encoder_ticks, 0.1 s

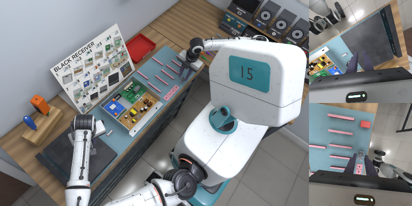R joints 89 74 -96 119 86 -84 -47, 378 -335 63, 0 0 -100, -100 -4 0, 32. L joints 108 67 -104 114 95 -86 28, 429 313 145, 8 -2 -100, 31 95 0, 20. Torso joints 337. Base. Camera 108 455 1109, 23 -44 -87, -75 -65 14
3058,2889,951,3403,3028,1097,1513,32,3278,2812,867,3340,3130,1075,2365,20,337,0,0,2048

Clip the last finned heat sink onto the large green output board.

3065,2883,895,3399,3005,1142,1519,32,3277,2812,866,3340,3129,1075,2365,20,338,0,0,2048
